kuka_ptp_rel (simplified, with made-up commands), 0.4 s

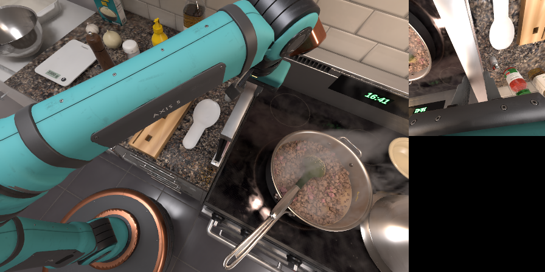R joints 31 2 80 9 83 -31, 642 -310 1140, 30 0 -96, 0 100 0, 28. Camera 297 -329 1512, 40 15 -90, 45 -89 5

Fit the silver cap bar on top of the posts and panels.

PTP_REL {A1 -0.09, A2 -0.14, A3 0.67, A4 -0.01, A5 -0.53, A6 0.01}
GRIP(0.0)
